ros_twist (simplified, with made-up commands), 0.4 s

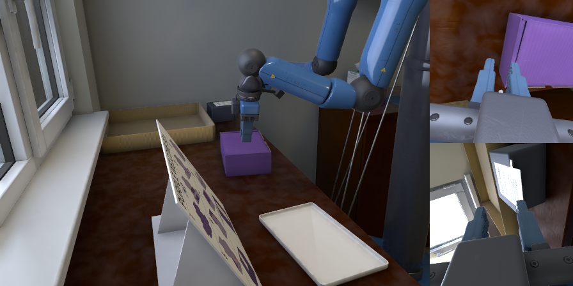R 416 -580 129, 91 18 -37, -37 -7 -93, 41. L 492 149 151, 7 -21 -98, 1 -98 21, 20. Base. Camera 596 1161 503, -1 -94 -34, -100 3 -5

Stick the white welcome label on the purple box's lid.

right_twist: {linear: {x: 0.062, y: 0.003, z: -0.075}, angular: {x: 0.00, y: 0.00, z: 0.02}}
right_gripper: {position: 0.041}
left_twist: {linear: {x: 0.000, y: 0.000, z: 0.000}, angular: {x: 0.00, y: 0.00, z: 0.00}}
left_gripper: {position: 0.020}
cmd_vel: {linear: {x: 0.000, y: 0.000}, angular: {z: 0.000}}
